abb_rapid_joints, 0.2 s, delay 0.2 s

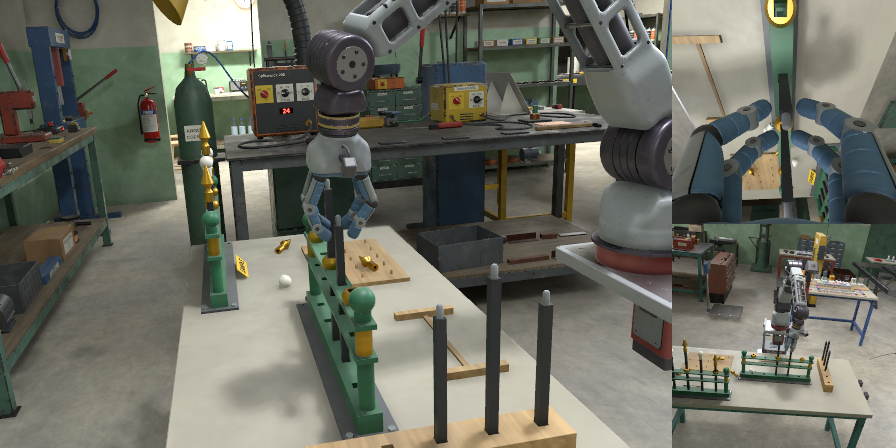R joints -8 27 97 -12 56 14, 849 33 256, 3 -17 -98, 100 0 3, 24, tips 19 -19 146, 18 20 146, -18 15 146, -18 -14 146. Torso joints 406. Base. Camera 1014 917 505, -18 -95 -26, -98 20 -5
MoveAbsJ [-7.7,27.5,97.0,-12.0,55.9,14.4], vmax, fine, tool0;
g_MoveTo 23.6;
Set_thumb [18.5,-19.3,145.7];
Set_index [18.4,20.3,146.2];
Set_middle [-18.4,14.6,145.6];
Set_ring [-18.4,-13.9,145.9];
Set_torso [406.0];
Set_base [0.0,0.0,0.0];

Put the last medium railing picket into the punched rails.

MoveAbsJ [-7.7,27.1,96.8,-12.0,56.4,14.2], vmax, fine, tool0;
g_MoveTo 26.0;
Set_thumb [18.5,-21.0,146.4];
Set_index [18.4,21.6,146.6];
Set_middle [-18.4,19.6,146.0];
Set_ring [-18.4,-20.1,146.3];
Set_base [0.0,0.1,0.0];
